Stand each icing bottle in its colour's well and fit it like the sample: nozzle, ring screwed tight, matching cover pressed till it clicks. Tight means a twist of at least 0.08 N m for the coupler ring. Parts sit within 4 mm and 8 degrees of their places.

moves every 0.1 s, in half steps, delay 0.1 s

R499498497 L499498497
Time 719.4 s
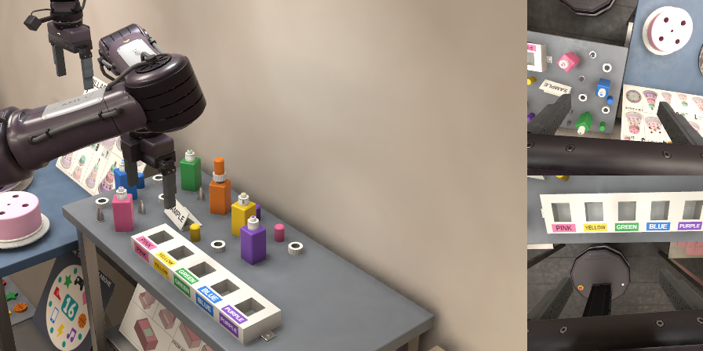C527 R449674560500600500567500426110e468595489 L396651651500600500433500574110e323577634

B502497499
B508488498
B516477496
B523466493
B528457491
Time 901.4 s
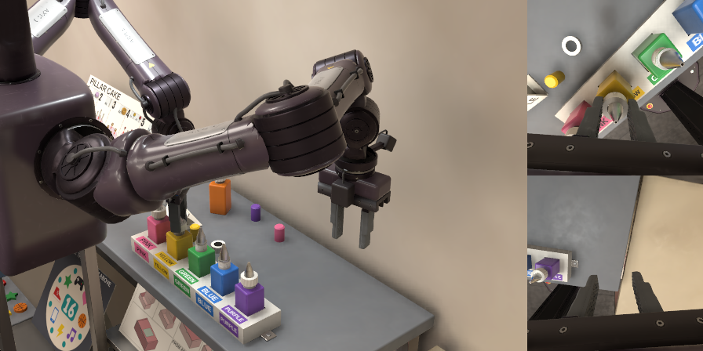C527 R539672515500600500579500439042e511591448 L458706583500600500469500405030e412590619

L498502499500608500500
L498502499500608500500e504506501
L498502499500610500500
L497502501500608500500e503508503
L497502501500608500500
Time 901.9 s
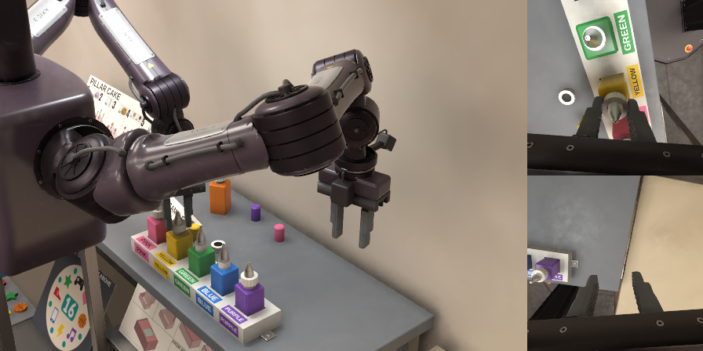C527 R539672515500600500579500439042e511591448 L458706582500600500402500478030e412589618

L497502501500606500514
L498502499500590500512
L498502499500570500500
L498502499500540500500
hold
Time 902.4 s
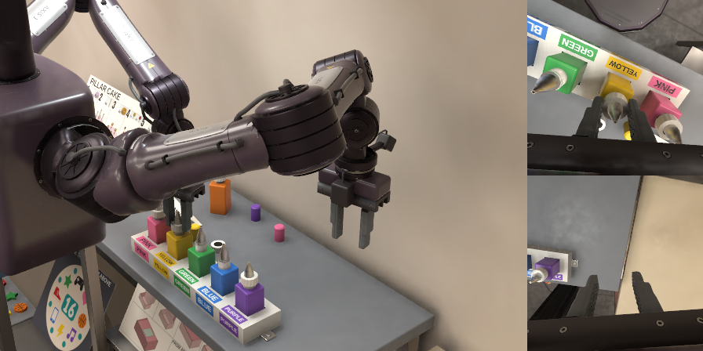C527 R539672515500600500579500439042e512591448 L458706582499600500418500557038e413586616

L497498501
hold
hold
hold
hold
L500498500501472498500
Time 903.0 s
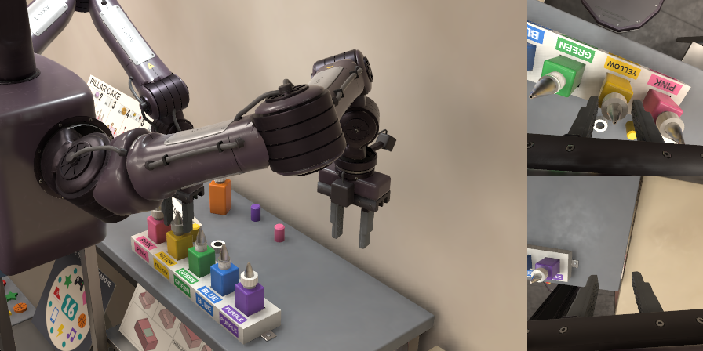C527 R539672515500600500579500439042e511591448 L458706583500600500419500558042e413586616

L500500500501442498500
L496500499500418500500
L496500499500400500500
L497498501500392500500
L497498501500390500500
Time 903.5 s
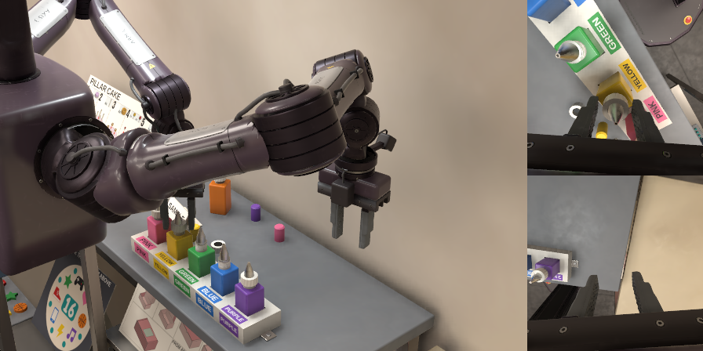C527 R539672515500600500579500439042e512591448 L458706582500600500400500492042e412591619

L496500500500392500500
L496500500501392498500e494520511
L497498501501392498500
L498498499500392500500
L498500499500390500500
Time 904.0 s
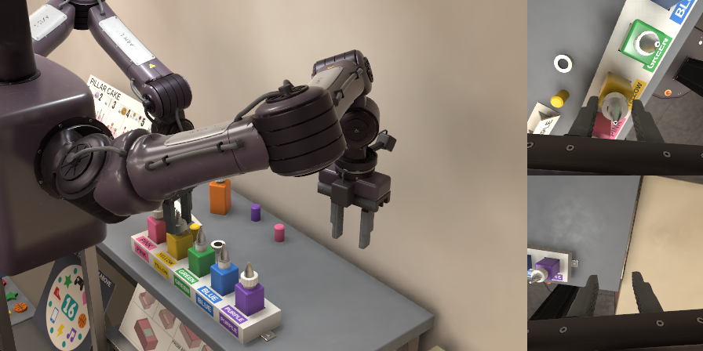C527 R539672515500600500579500439042e511591447 L458706583500600500456500410042e410597623

L497500501500390500500
L497498501500392500500e498518506
L496498499501392498500
L496500499503392499500
L496500499500392500500
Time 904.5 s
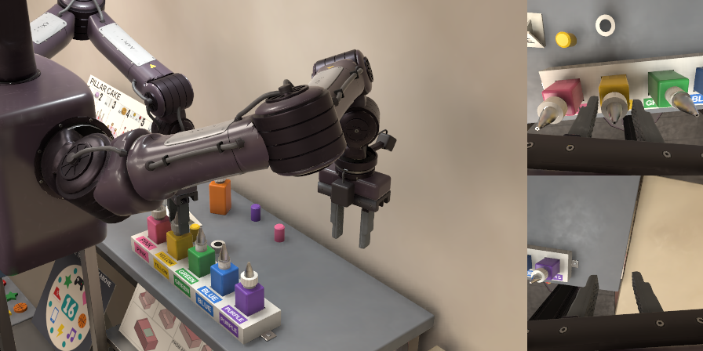C527 R539672515500600500579500439042e511591447 L458706582500600500556500417042e408604626

L497498501500392500500e498520506
L497498501500392500500
L498500499500392500500e503498499
L496500499500390500500e503492497
L498498499501392498500
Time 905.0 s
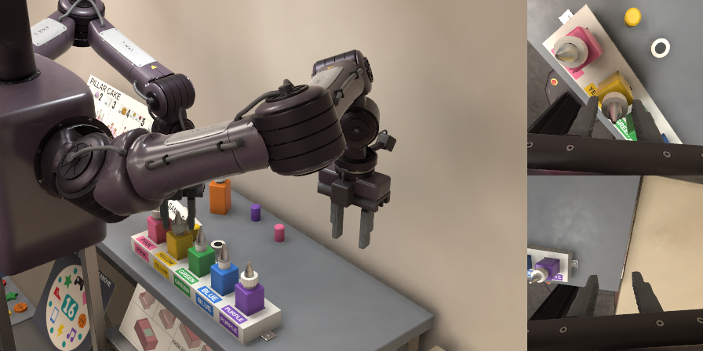C527 R539672515500600500579500439042e511591448 L459706583500600500600500506042e408608627

L496498499500392500500e503498499
L496498500500392500500e503496499
L497498501500394500482
L497500501500410500500e499510502
L497500501500430500500e507488494
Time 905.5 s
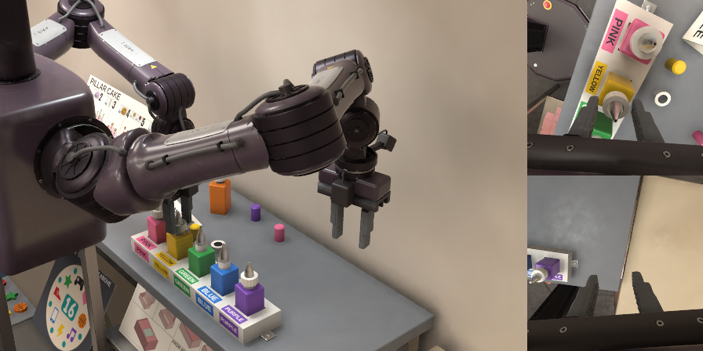C527 R539672515500600500579500439042e511591448 L458706582500600500548500588042e407609627

L498498499500462500500
L496498499500488500500
hold
hold
hold
hold
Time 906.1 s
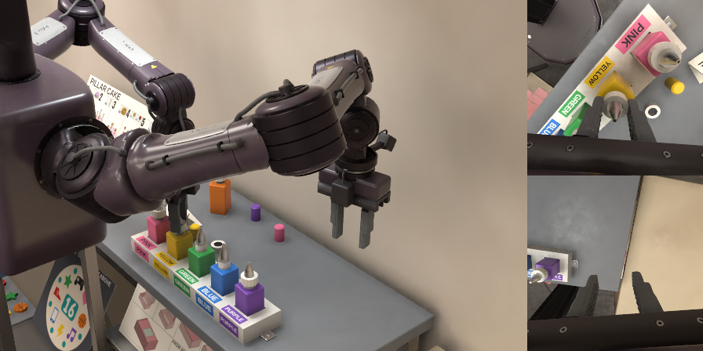C527 R539672515500600500579500439042e511591448 L458706583500600500525500597030e408607627

L496500499500528500500e503490497
L496500499500558500500
L496500499500584500500
L497500501500600500500e504482495
L497500501500606500500
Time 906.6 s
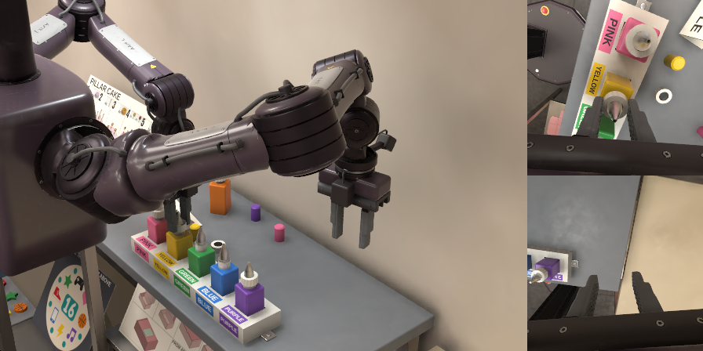C527 R539672515500600500579500439042e511591447 L458706582500600501568500573030e408605626

L497500501500608500500e508478490
L498500499500608500500
L498500499500608500500
L497500501500610500500e507476488
L497500501500610500500
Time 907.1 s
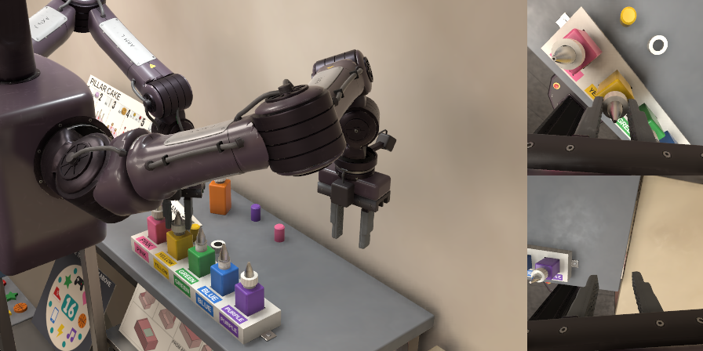C527 R539672515500600500579500439042e511591448 L458706582500600501598500479030e410599624

L498500499500608500500
L498500499500608500500e510476485
L497502501500610500500
L497502501500610500500
L498502499500608500500
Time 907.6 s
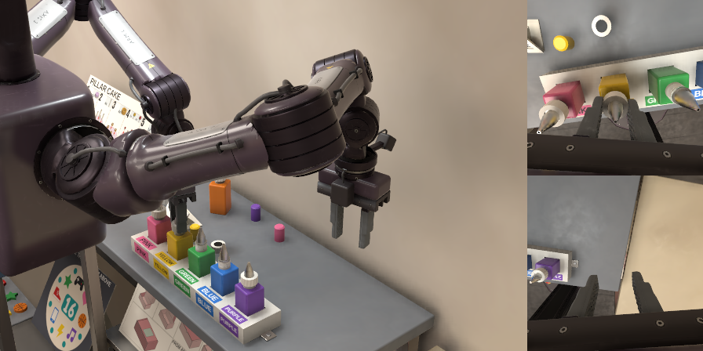C527 R539672515500600500579500439042e511591448 L458706582500600501530501405030e412592620

L498502499499608502500e506496496
L498502499499608502500e500506506
L498502499500608500500e500508504
L498502499498608499500
L498502499498608499500e499504504
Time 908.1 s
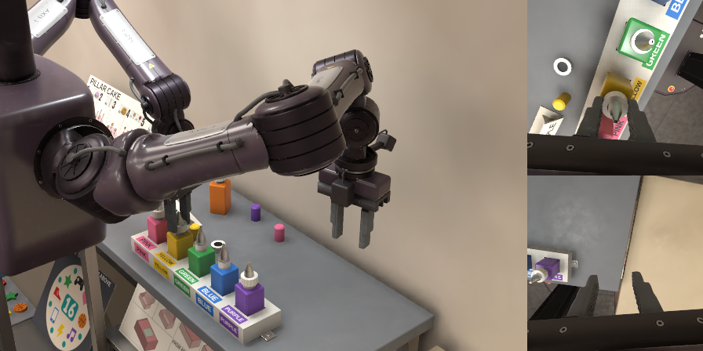C527 R539672515500600500579500439042e511591448 L458706583500600501434500425030e412590619

L496502499500610500500
L496502499500610500500e504506501
L496502499500608500500
L498502499500604500515
L496502499500590500512
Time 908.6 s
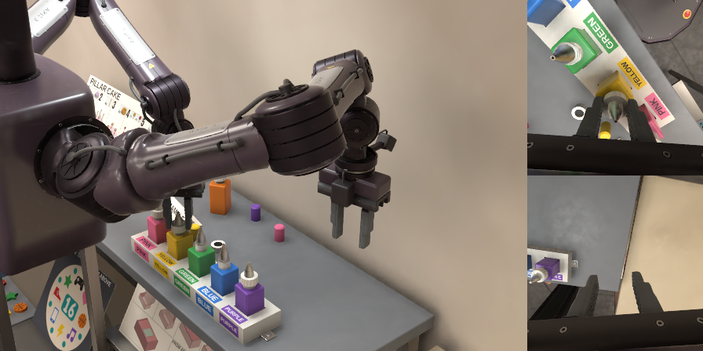C527 R539672515500600500579500439042e512591448 L458706583500600501402500519030e413589618

L496502499500570500500
L496502499500540500500
hold
hold
hold
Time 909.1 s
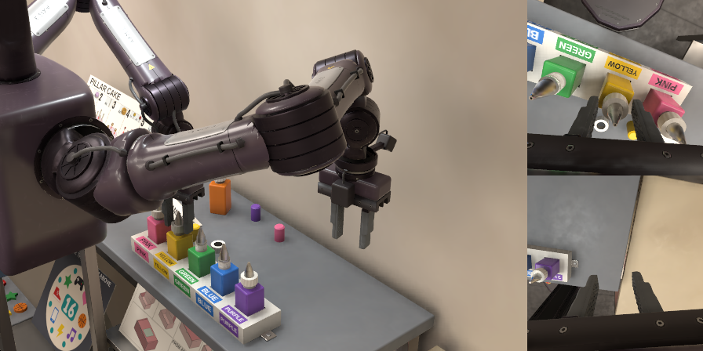C527 R539672515500600500579500439042e512591448 L458706582500600501419500559042e414586616

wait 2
L498498499500470500500
L500500500500440500500
L497500501500414500500
L496498500500396500500
L496498500500388500500
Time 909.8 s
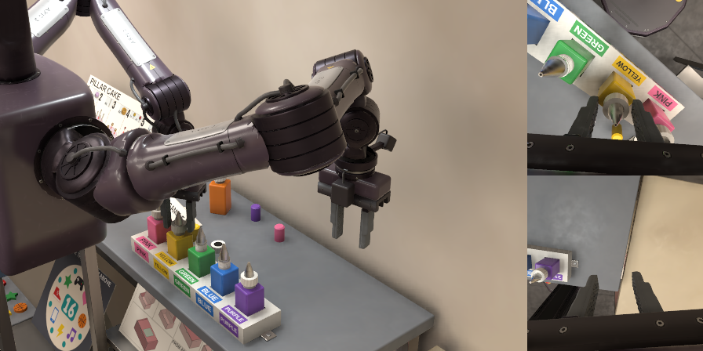C527 R539672515500600500579500439042e511591448 L459706582500600501402500521042e413589618

L497500501501388498500
L497500501501388498500e496526511
L498500499501388498500
L498498499501388498500
L497498501500386500500e496524511
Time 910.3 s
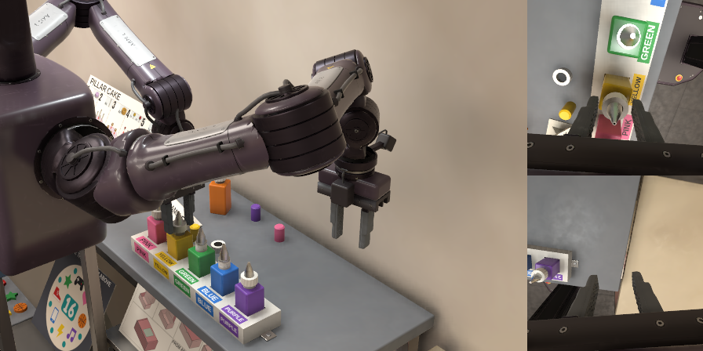C527 R539672515500600500579500439042e511591447 L459706582500600501435500424042e411597623

L497500501500386500500
L498500499501388498500
L496500499501388498500e495522509
L496498499500388500500
L496498500500388500500
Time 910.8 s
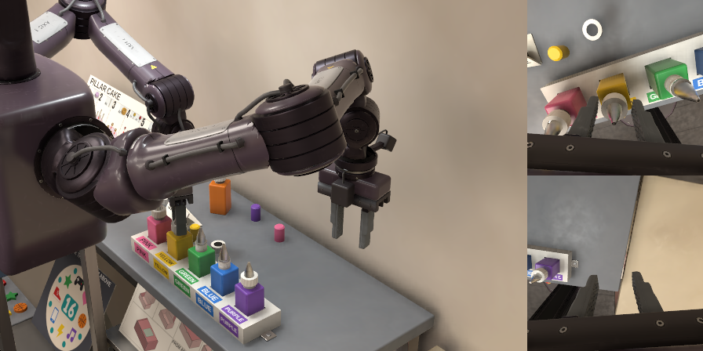C527 R539672515500600500579500439042e511591448 L459706582500600500536500407042e409603626

L496500500500386500500e495520507
L497500501500386500500
L498498499500388500500e502512501
L498498499501388498500e503498499
L498498499501388498500
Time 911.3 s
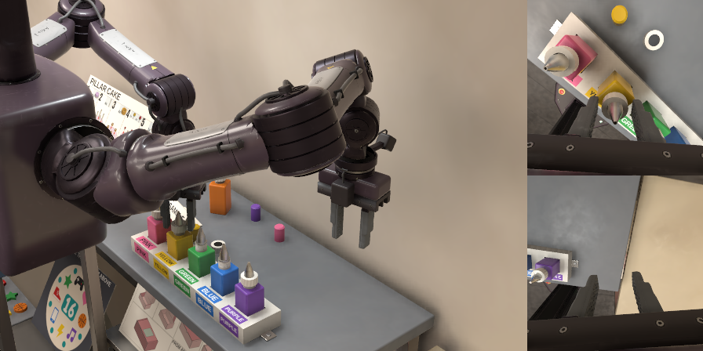C527 R539672515500600500579500439042e511591447 L459706583500600500599500488042e408608627

L496500499500386500500e503502499
L496500500500386500500e507490494
L497498501500388500500
L498498499500388500500e502504501
L497498501500388500500e506496496
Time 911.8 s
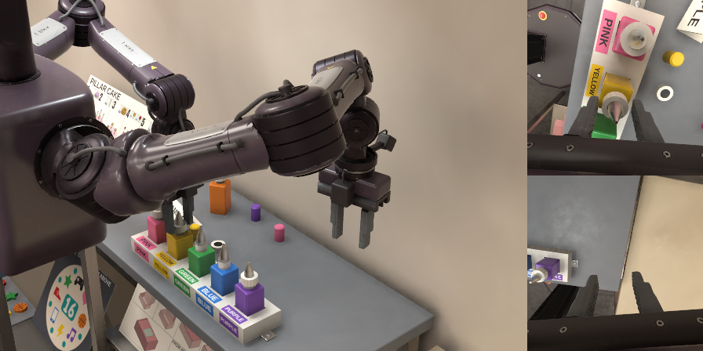C527 R539672515500600500579500439042e511591447 L459706582500600500557500582042e408608627

L497498501500390500482
L496500499501406498500e496516505
L496500499501428498500
L497498501500460500500
L497498501
